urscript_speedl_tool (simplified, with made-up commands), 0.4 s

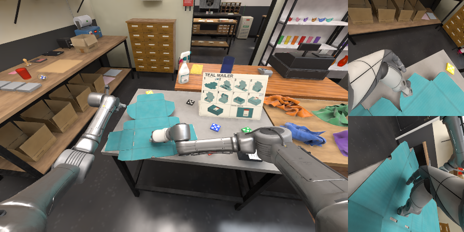R -85 649 499, -6 84 55, -100 -3 -6, 52, tips 11 3 133, 15 95 135, 7 47 79, -11 44 70. L -347 579 724, 63 61 49, 78 -49 -39, 16, tips 16 -28 122, 18 -73 123, 7 -47 80, -11 -44 71. Base. Head 3 42. Camera 664, 0 68 74, 100 0 0

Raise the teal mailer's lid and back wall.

right: speedl(in_tool([0.000, 0.000, 0.000, 0.00, 0.00, 0.00]), a=5)
right: rq_move(172)
right: set_thumb([-0.001, -0.011, -0.001])
right: set_index([-0.002, 0.011, 0.000])
right: set_middle([0.000, 0.000, -0.007])
right: set_ring([0.000, 0.000, -0.007])
left: speedl(in_tool([0.002, 0.001, 0.004, 0.00, 0.00, 0.00]), a=5)
left: rq_move(214)
left: set_thumb([0.000, 0.000, 0.000])
left: set_index([0.000, 0.000, 0.000])
left: set_middle([0.000, 0.000, 0.000])
left: set_ring([0.000, 0.000, 0.000])
set_base([0.000, 0.000, 0.000])
set_head([0.00, 0.00])
